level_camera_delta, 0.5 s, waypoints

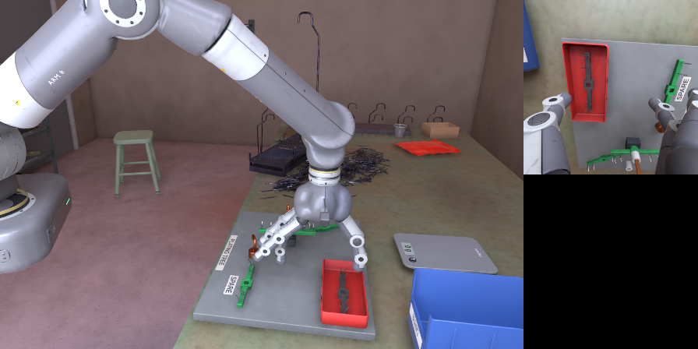R 123 466 736, 0 100 0, -99 0 16, 137, tips 0 -81 177, 30 124 157, 0 79 179, -30 124 157. Base. Camera 574, 0 36 93, 100 -1 0

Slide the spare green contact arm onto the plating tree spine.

R444512509500500500466t500513499i500500500m500477499r500500501 B500500500
